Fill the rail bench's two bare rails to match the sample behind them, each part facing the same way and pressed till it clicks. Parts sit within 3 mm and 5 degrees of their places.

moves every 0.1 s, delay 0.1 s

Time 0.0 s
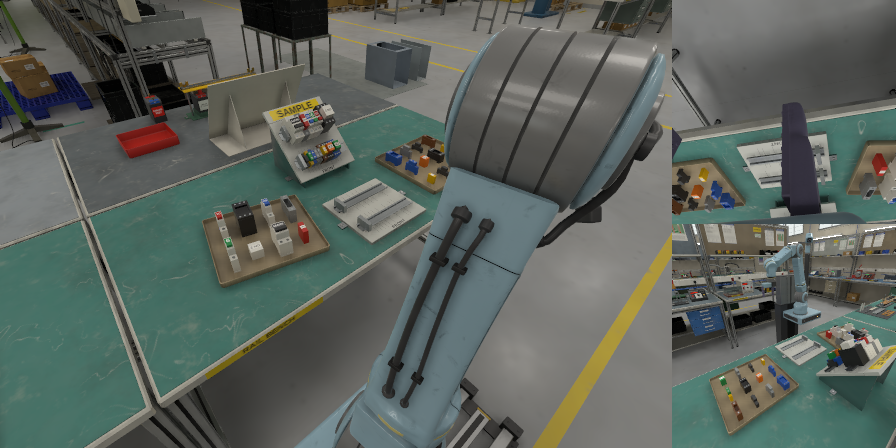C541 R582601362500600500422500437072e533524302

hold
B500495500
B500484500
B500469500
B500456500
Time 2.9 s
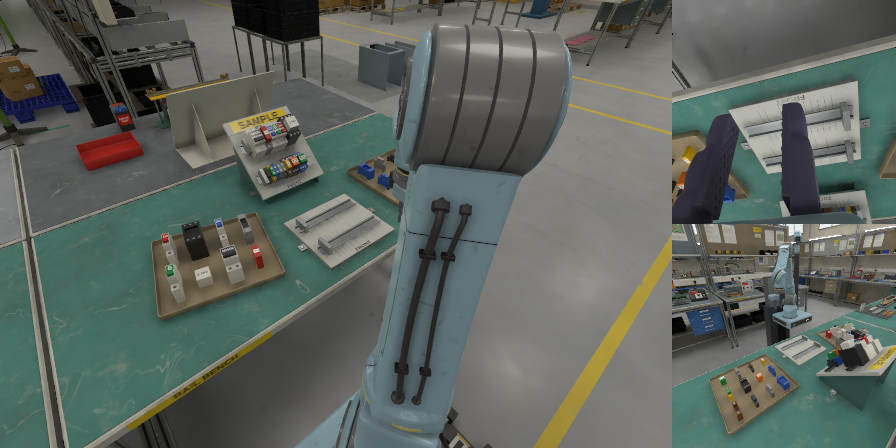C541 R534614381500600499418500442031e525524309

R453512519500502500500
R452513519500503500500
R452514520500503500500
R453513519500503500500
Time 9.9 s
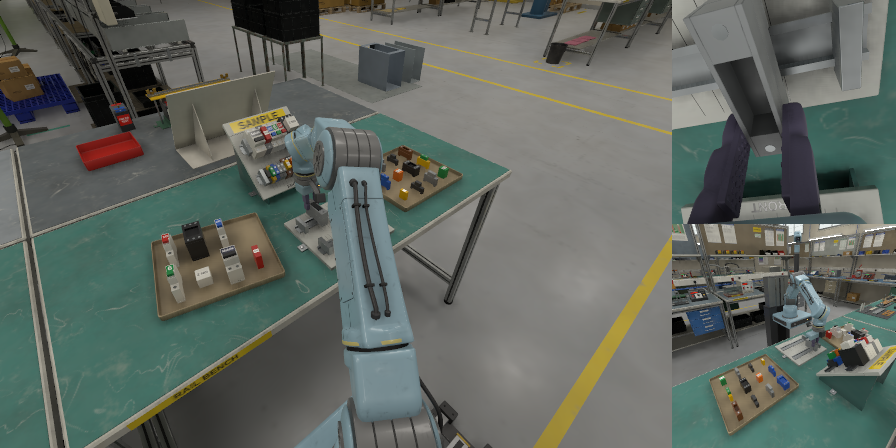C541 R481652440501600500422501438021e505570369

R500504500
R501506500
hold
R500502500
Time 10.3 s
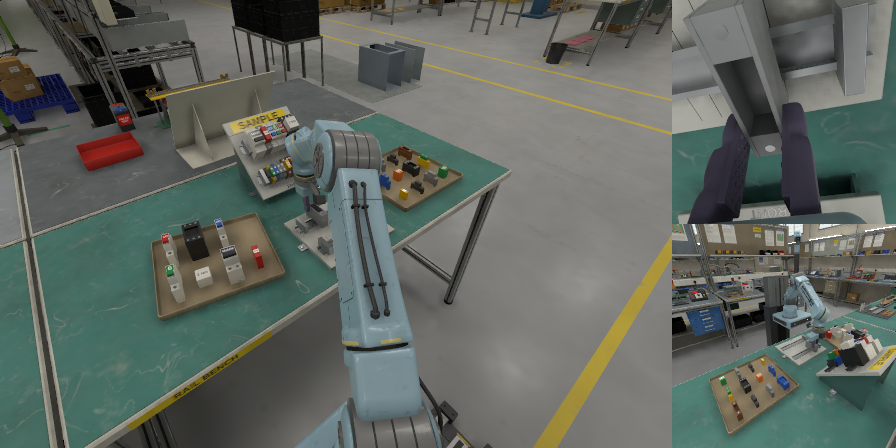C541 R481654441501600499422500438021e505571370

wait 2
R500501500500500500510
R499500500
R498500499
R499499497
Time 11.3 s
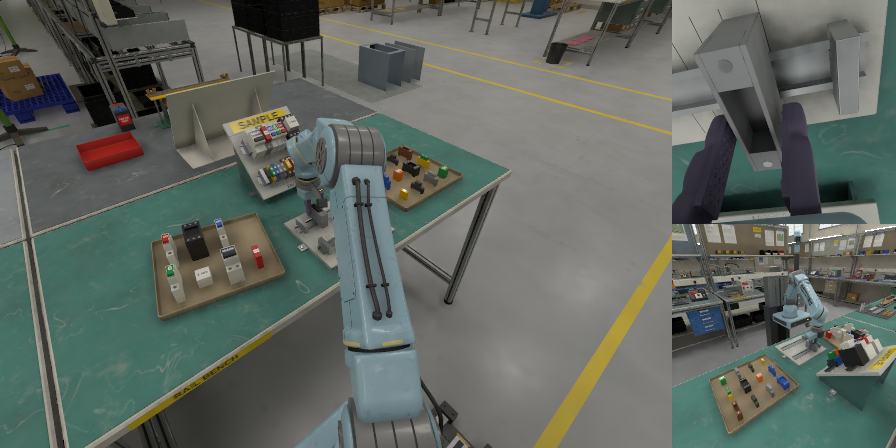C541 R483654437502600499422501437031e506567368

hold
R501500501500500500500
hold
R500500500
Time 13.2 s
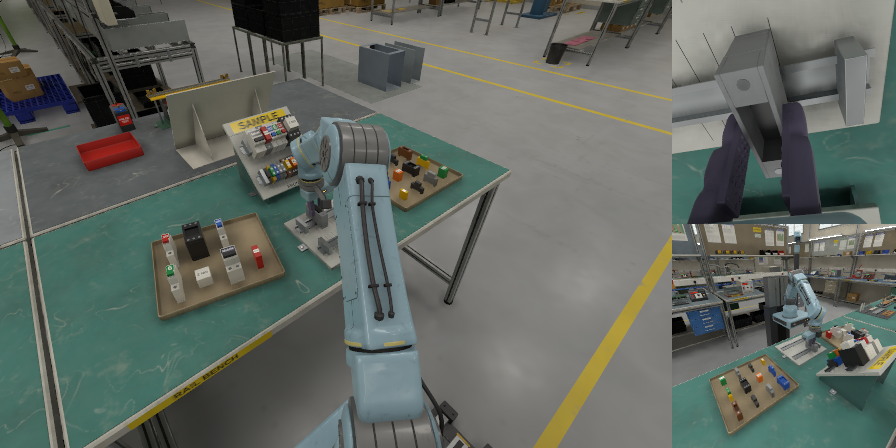C541 R485654436501600498422500437021e507567368

hold
hold
hold
R499500500
R498499499
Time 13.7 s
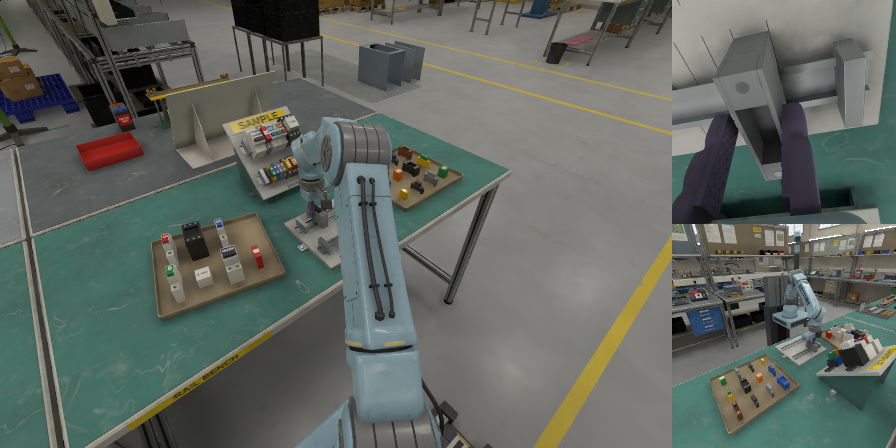C541 R485654436500600498422499437031e508567368

R498493499
R498486499
R492479497
R484476495500500499523
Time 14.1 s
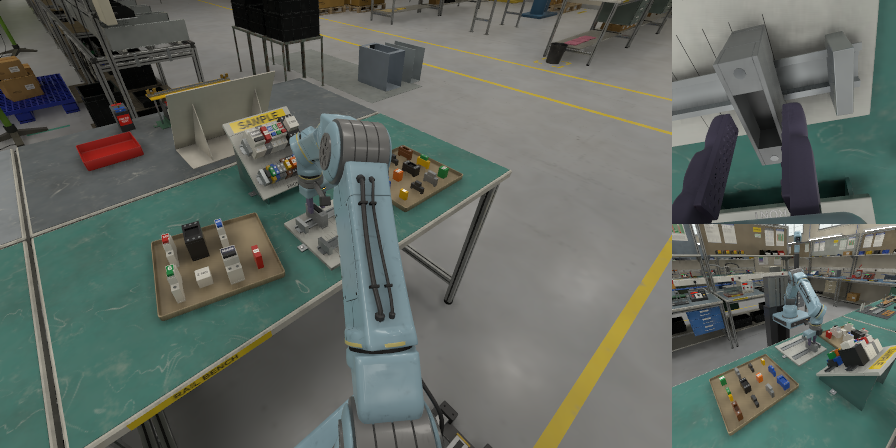C541 R484650435500600498422499437031e508566367

R470478490500501499500e487491491
R460484486500503500500
R453488484500503500500
R452491483500503500500
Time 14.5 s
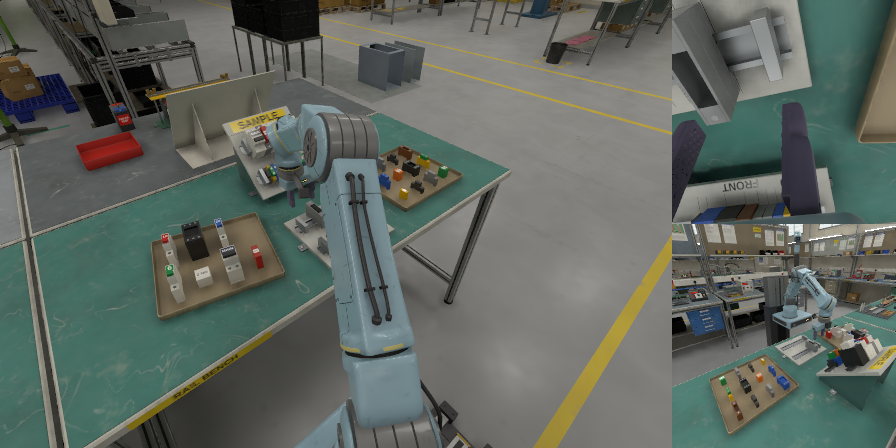C541 R470641431501600498421499439054e502561363

R451494483500504500500
R451495483501504500500
R451495483501504501500
R450495482500504501500
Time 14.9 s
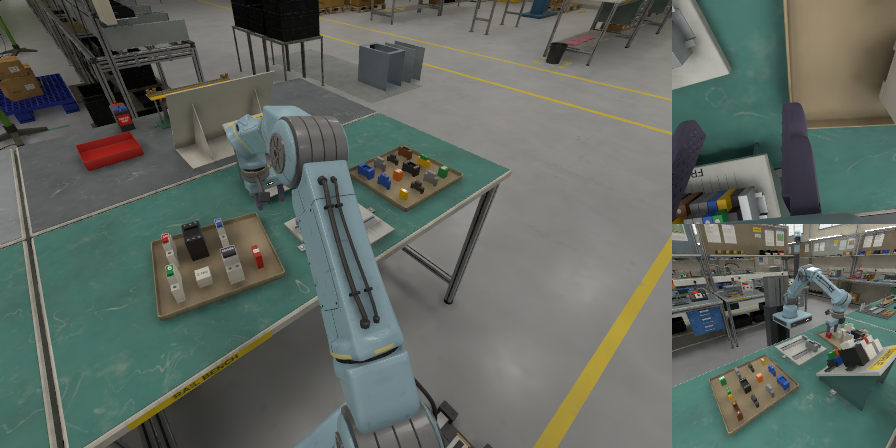C541 R448638423501600499417500444054e490561359

R451496483500504500500
R452497483500504500500
R452498483500504500500
R450499483500503500500
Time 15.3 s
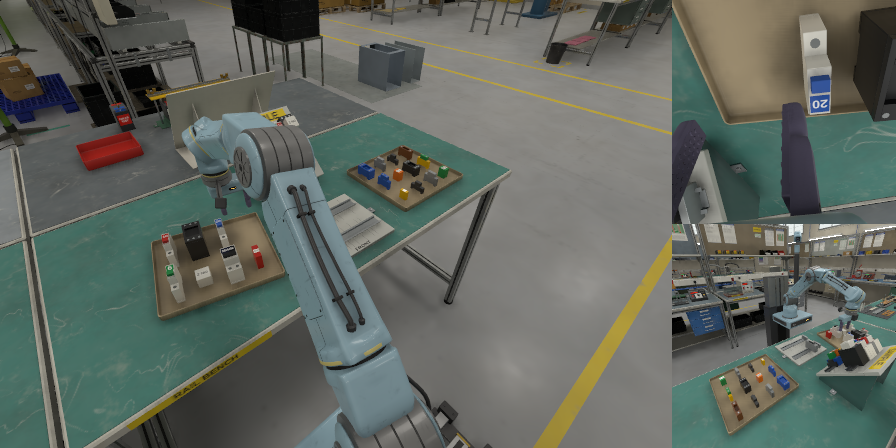C541 R427637416500600499414500449054e478563356

R451502483500503500500
R453504483501503500500
R462509486
R472513490
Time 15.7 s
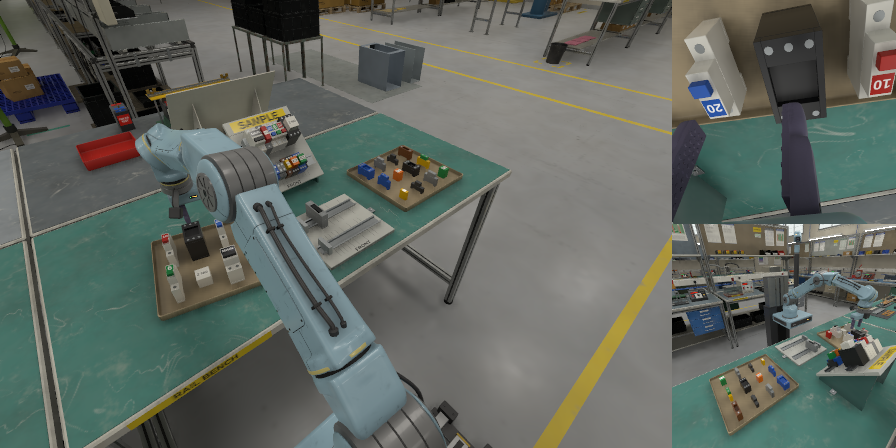C541 R406638409501600500412501453054e464570352

R485514495
R495512499
R500508500
hold
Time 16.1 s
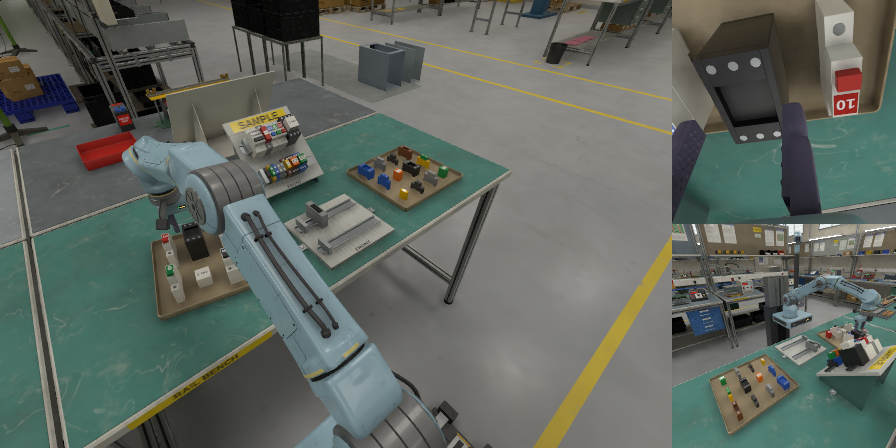C541 R401643407501600500412501453054e458576352

hold
hold
R499504501500502500500
R499509501500504500500
R500515500500503500500
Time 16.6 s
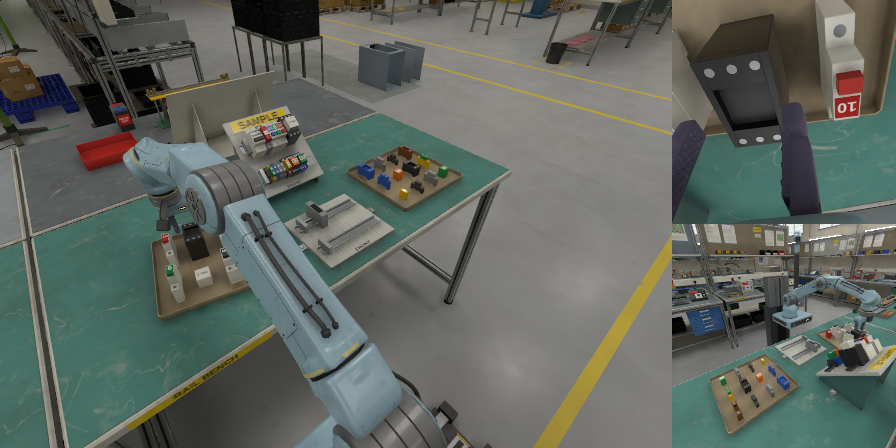C541 R401644407501600500411501454054e458576352

R500517500
R501512500
R501506500500500500482
R502501501
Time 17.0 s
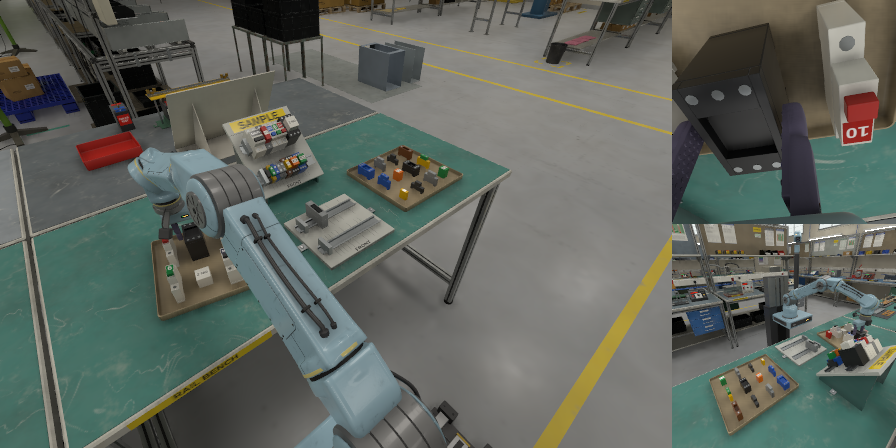C541 R401650407501600500410501456054e458578353

R501501501
hold
hold
R501494501
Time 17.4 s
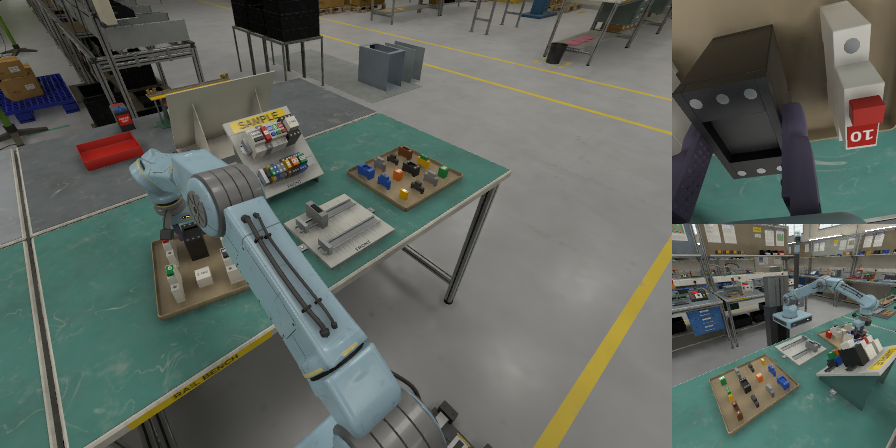C541 R401650407501600500410500456045e458578353

R501485501
R502470501
R505458501e508486497
R513452505
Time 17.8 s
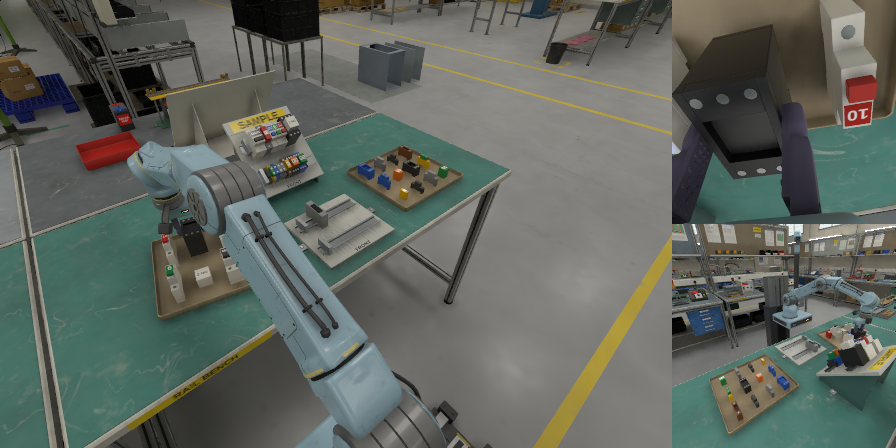C541 R402644408500600500410500456045e459576352

R522454510500499500500
R532462514500498500500
R540472517500498500500
R547483520500497500500
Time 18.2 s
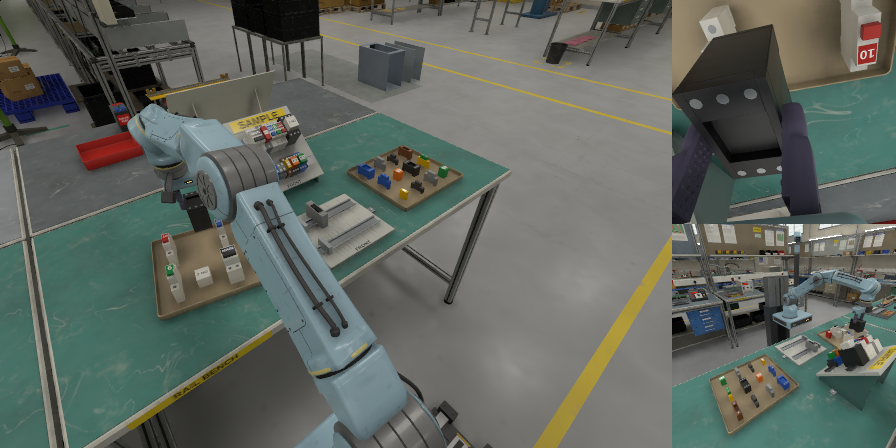C541 R411626411500600500411500455045e466568352

R550491521500497500500
R550499521500497499500
R549504521500496499500
R549506521500496500500
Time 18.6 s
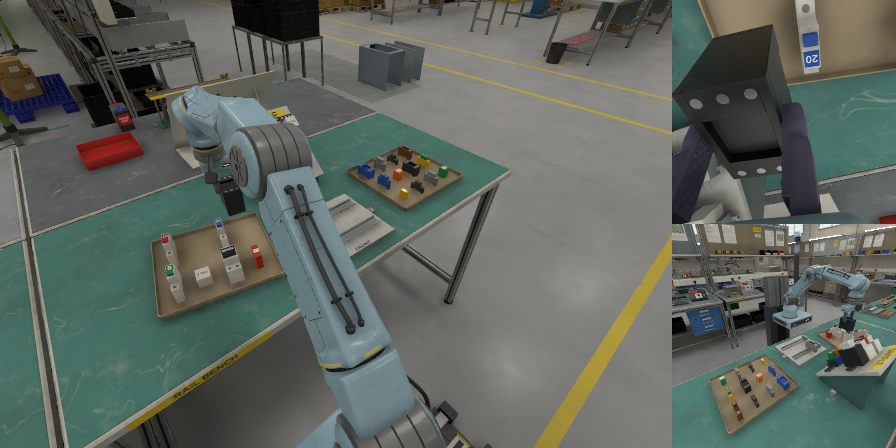C541 R431621420500600500413500451045e478561354

R550506521500496500500
R550506521500496499500
R549506521500496499500
R548506521500496499500
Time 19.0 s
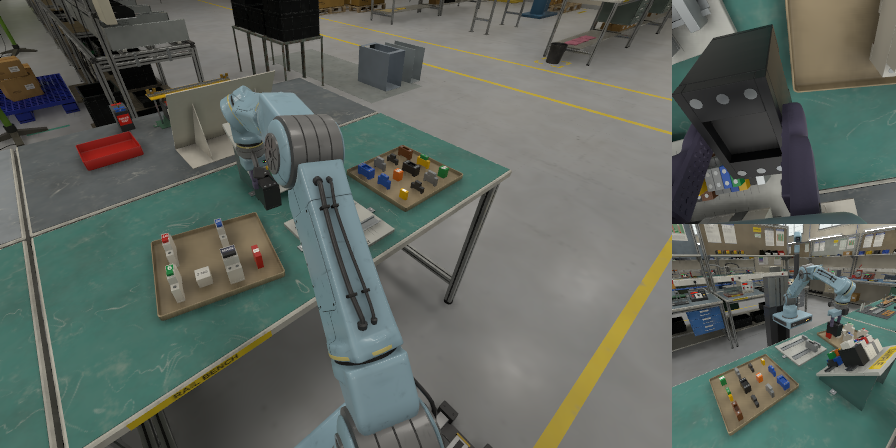C541 R453625429501600499416500446045e490560358

R550506521500496499500
R549508520500497500500
R549509520500497500500
R548511520500497500500
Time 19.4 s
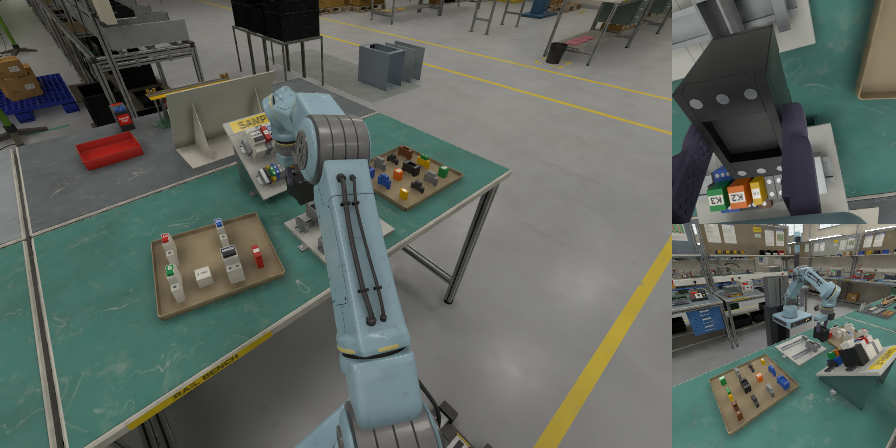C541 R474628438501600499419500441045e500562363

R546514519500497500500e526514513
R540518516
R532520513501499499500
R521523509
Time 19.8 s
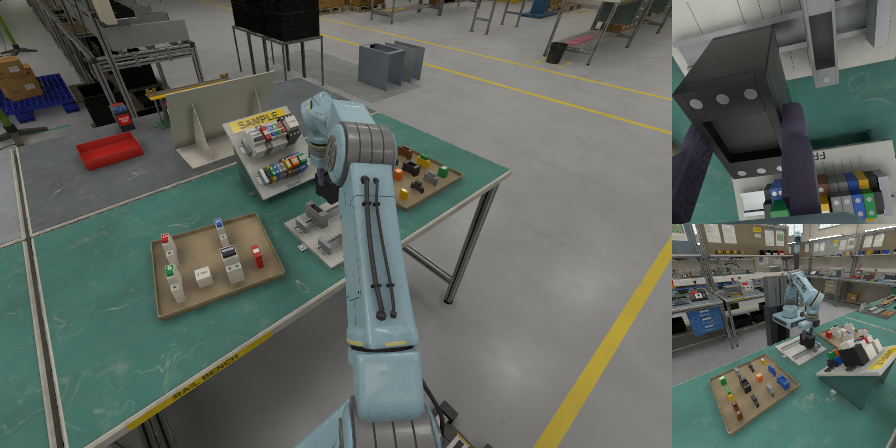C541 R494635446500600498422499438045e511568368

R512523505
R504517501
R501511499
hold
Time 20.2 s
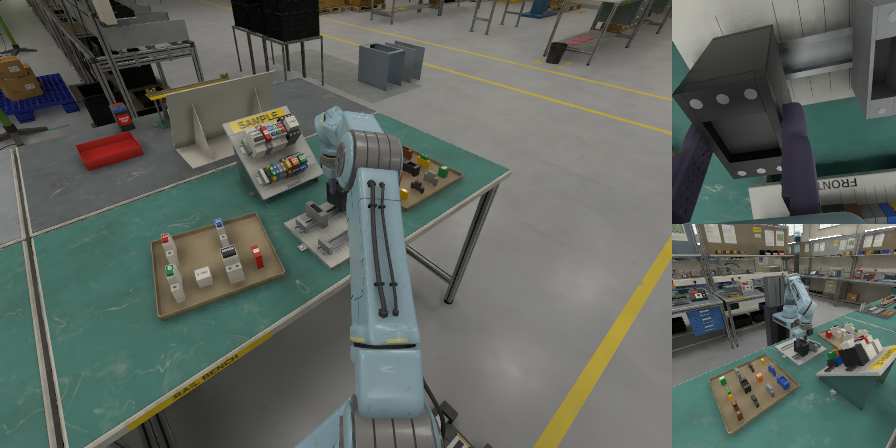C541 R500644448501600499422500437045e514572371

hold
hold
R500499500
hold
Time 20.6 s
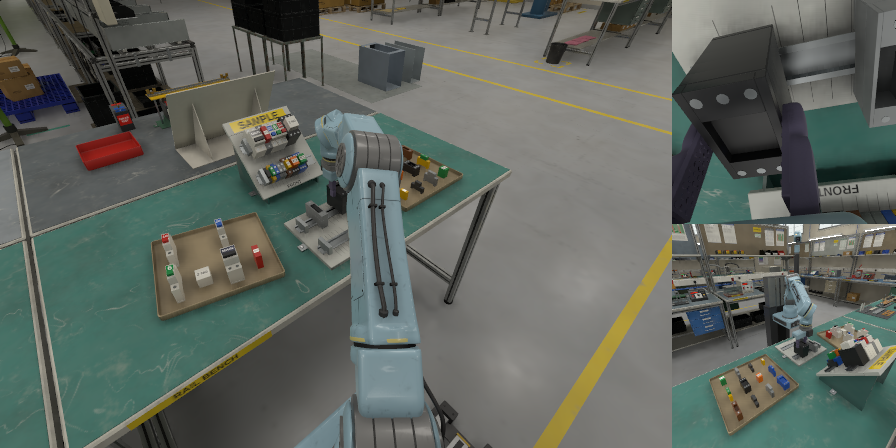C541 R500646448502600499422500437045e514573371

R500500500
R500501499500500501500
R500504499
R500508499
R500510500
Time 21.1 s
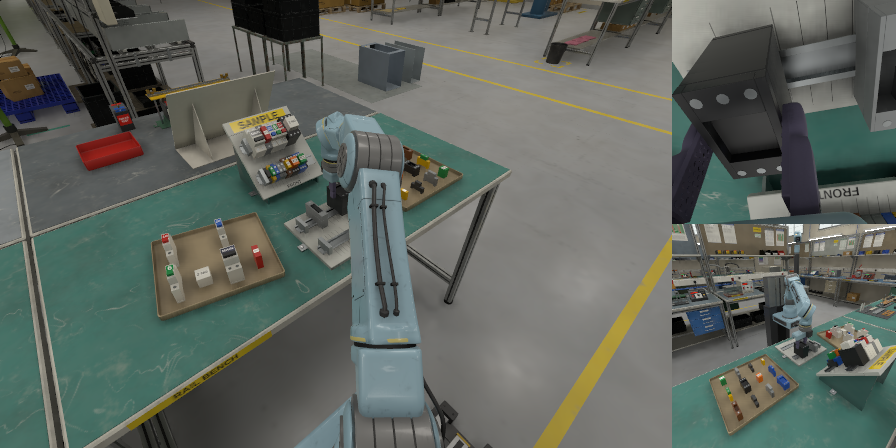C541 R500647448500600499422499437045e514573372

R500510500
R500511500
hold
hold
